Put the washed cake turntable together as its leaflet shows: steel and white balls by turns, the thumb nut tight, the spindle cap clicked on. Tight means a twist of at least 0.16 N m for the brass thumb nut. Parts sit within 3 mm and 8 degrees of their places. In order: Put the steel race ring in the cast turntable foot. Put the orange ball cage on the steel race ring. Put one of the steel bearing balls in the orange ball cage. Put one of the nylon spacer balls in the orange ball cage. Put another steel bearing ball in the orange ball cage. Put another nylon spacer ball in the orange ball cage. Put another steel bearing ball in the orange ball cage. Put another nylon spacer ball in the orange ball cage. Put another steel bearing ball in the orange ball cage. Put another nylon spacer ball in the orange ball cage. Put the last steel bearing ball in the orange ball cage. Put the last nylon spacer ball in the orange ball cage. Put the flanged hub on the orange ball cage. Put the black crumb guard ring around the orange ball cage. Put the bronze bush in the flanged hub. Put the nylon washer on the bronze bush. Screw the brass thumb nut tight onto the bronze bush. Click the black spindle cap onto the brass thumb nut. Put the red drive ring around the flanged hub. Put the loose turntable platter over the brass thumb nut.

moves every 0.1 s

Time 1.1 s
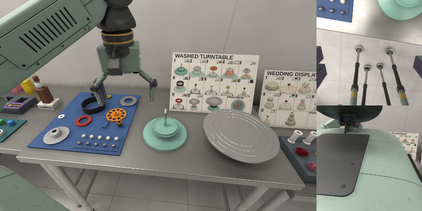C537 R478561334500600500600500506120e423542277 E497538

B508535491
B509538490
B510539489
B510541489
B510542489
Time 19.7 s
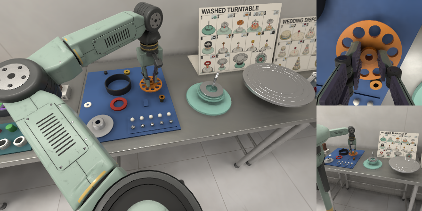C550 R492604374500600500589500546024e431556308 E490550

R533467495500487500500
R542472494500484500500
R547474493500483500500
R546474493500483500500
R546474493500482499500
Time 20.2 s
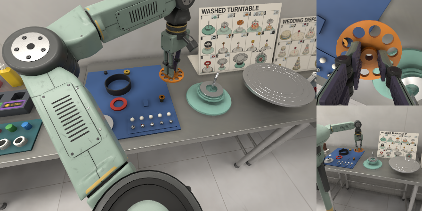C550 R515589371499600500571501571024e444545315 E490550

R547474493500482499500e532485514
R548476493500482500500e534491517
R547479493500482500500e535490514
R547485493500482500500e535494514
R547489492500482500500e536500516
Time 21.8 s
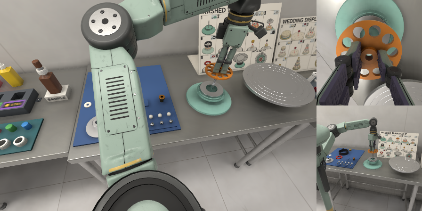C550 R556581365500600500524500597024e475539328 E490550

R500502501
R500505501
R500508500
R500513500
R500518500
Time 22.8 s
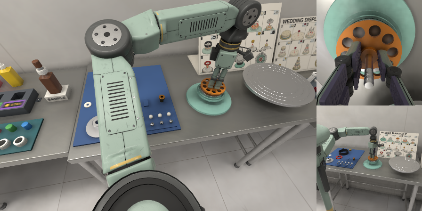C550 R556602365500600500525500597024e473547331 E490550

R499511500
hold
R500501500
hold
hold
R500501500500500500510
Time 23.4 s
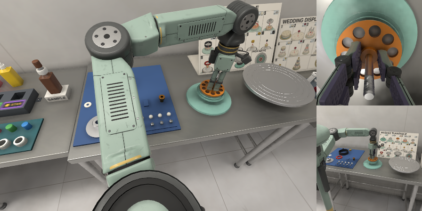C550 R556603365500600500524500597024e472548331 E490550

hold
R500500500
hold
R500492500
R500478500
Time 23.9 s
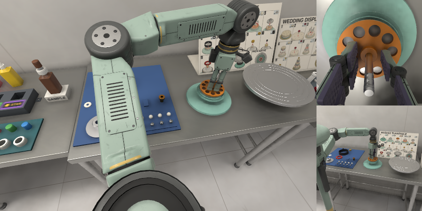C550 R556601365500600500524500597034e472548331 E490550

R500464500
R500455500
R498457498
R493467494500498500500
R483484487500496500500e484498494
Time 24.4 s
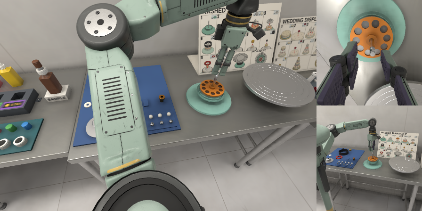C550 R553581363500600500522500597034e473539328 E490550

R472499478500494500500e469509494
R464511472500493500500e459510489
R460520469499492501500
R460525469499492501500
R460527469499492500500
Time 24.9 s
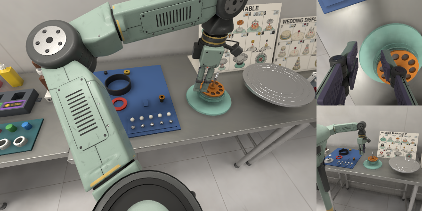C550 R536588349500600501510499599034e452544320 E490550

R460526469499492500500
R461526469499492500500
R463526471499493500500
R465525473499493500500
R473524478499494500500
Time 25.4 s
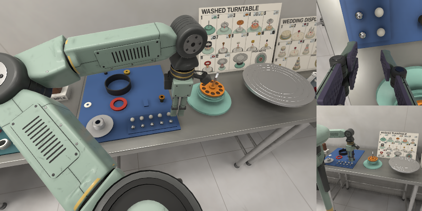C550 R515602333500600501496499600034e430551304 E490550

R485524488
R494519495499499501500
R499508499
R500501499
hold
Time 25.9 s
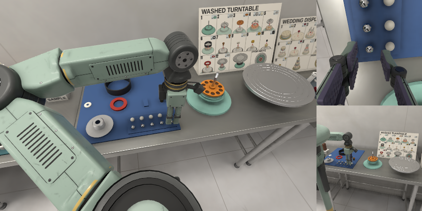C550 R511609330500600500493500600034e426554301 E490550

hold
R500509501500500500489
R500517501
R500517500
R500514500
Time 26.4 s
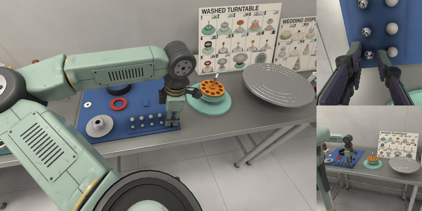C550 R511614330500600500493500600023e426556301 E490550

R500509500
hold
hold
hold
R500500500500500500487
hold
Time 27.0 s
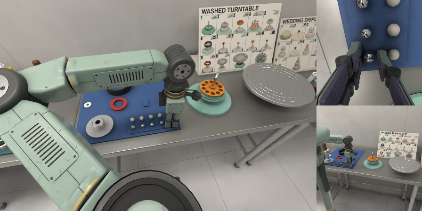C550 R511617330500600500493500600023e426557302 E490550

hold
hold
hold
R500500500500500500496
R500492500
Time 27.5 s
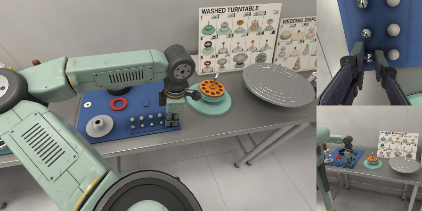C550 R511617330500600500493500600014e426557302 E490550

R501480501
R505474507500498500500
R513475517499496500500
R521481527498494500500
R527486536499491499500
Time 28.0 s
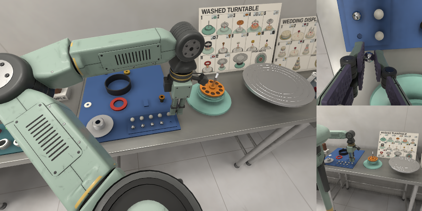C550 R516605337500600498488502599014e432551307 E490550

R531488542499490499500
R532489543499490499500
R533490543500490499500
R533489544500489499500
R532490543499489500500
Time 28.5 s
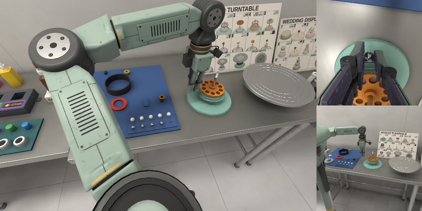C550 R534599360502600495469505595014e452547322 E490550

R532491544499490500500
R530495539500491499500
R526499531501492499500
R520505515501495500500
R515512495501497500500
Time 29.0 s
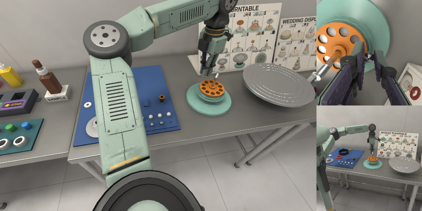C550 R548597377503600493455507589014e472548331 E490550

R510516487
R505516491
R501512497
R500506499
hold
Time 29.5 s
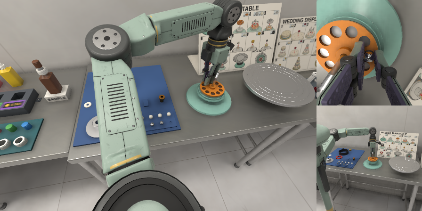C550 R551604373503600494454507588014e471550332 E490550

hold
R500500500500500500510
R500500500500500500509
hold
hold
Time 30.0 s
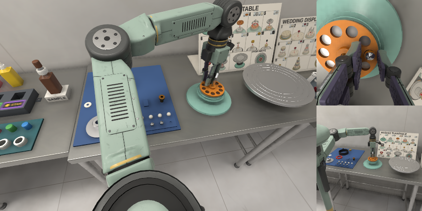C550 R551603373503600494454507588023e471550332 E490550

R499496502
R498488505
R494482507500503500500
R488483509500507500500
R485489505500511500500
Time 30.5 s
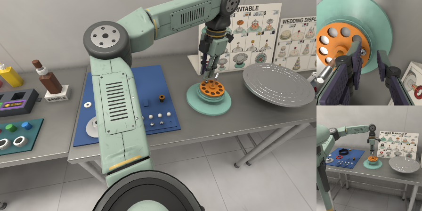C550 R548597376503600494460507591023e471548331 E490550

R485495496501515499500
R487499488501517499500
R487501486501518500500
R487502486501519500500
R486503486501518500500
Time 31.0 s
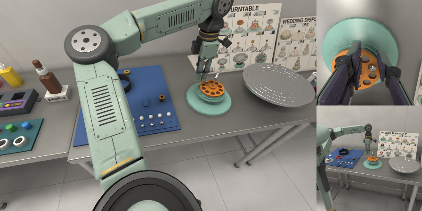C550 R540597370502600496493505600023e463549328 E490550

R486504486500518500500
R487504487500518500500
R487504487500519500500
R486504486500518500500
R486505486500518500500
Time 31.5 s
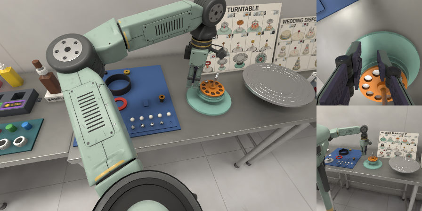C550 R533599362501600496527503596023e454552325 E490550

R487504487500518500500
R487504487500518500500
R487504486500519500500
R486504486500518500500
R486505487500518500500
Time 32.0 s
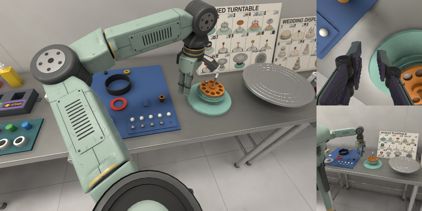C550 R526601356500600497555503583023e445556321 E490550

R487505487501519500500
R487504487501518500500e484499487
R487504486500518500500e485493485
R486504486500519500500e485498486
R487504486500518500500
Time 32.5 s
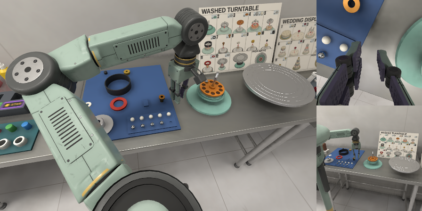C550 R519603348500600499581501559023e437556314 E490550

R487504486500518500500
R486504486500518500500e486504487
R486504487500518500500e484495482
R488509488500517500500e487498485
R490519489500515500500
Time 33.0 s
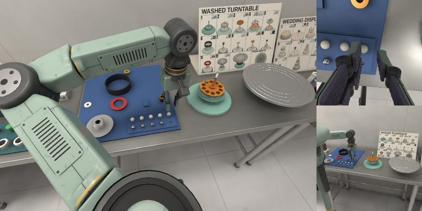C550 R511607340500600500597500526023e429557307 E490550

R492526492500511500500
R496525496500505500500
R499518499
R500508500500500500500
hold
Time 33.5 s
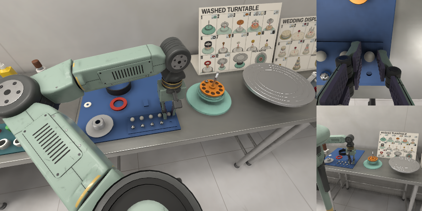C550 R510617339500600500598500519023e426564305 E490550

hold
R500500500500500500487
R500500500
hold
hold
hold
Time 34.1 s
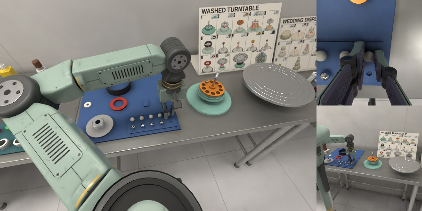C550 R510616339500600500598500519014e426564305 E490550

hold
R500498500
R501487501
R503476502500501500500
R510473508500505500500
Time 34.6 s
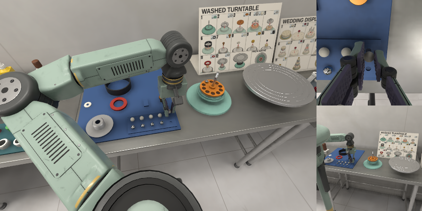C550 R510611339500600500598500518014e427561305 E490550

R518476516500510499500
R527481524499514498500
R532485529499517498500
R534488530500518498500
R535487530501519498500
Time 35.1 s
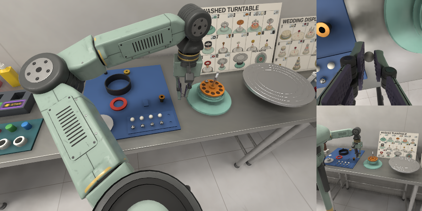C550 R523601350502600498600498495014e442559319 E490550

R535488530501518498500
R535489530501518498500
R532493528501517498500
R529498525501515498500
R524508517501511498500
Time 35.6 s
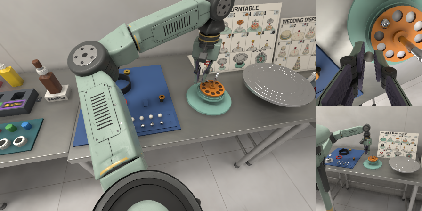C550 R543596367505600496592494460014e461559331 E490550

R517517507501506499500
R509518502
R503514500
R500508499
hold
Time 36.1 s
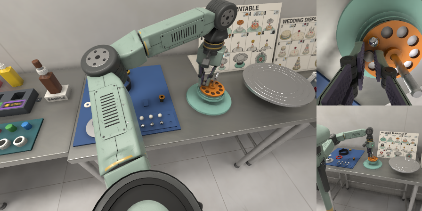C550 R547603369506600497589494455014e464562333 E490550

R500500500
hold
R500500500500500500510
R500500500500500500509
hold
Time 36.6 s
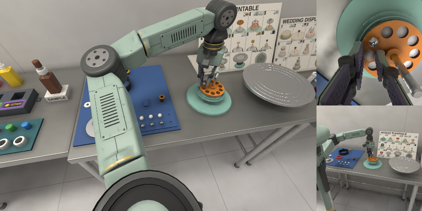C550 R547603369506600497589493455021e464562333 E490550

hold
R500498500
R498490501
R494481501
R486482495500497500500
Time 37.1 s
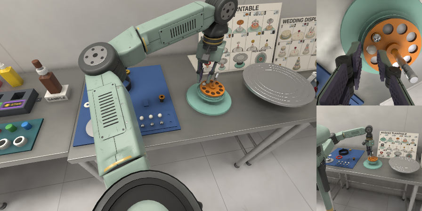C550 R545598369506600497589493456023e464560332 E490550

R479489487500494501500e479489488
R471497477500490501500e466481478
R465504467500488502500e460483473
R462508463500486502500e458493471
R462510462499485501500
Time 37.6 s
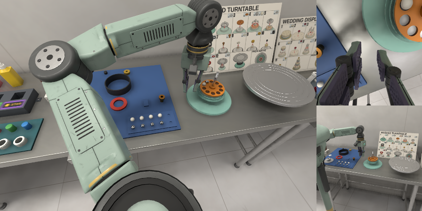C550 R528599354504600499597496476023e446553321 E490550

R461511462499485502500
R461511462500486502500
R460511461500486502500
R461513462499486502500
R468519469499488502500
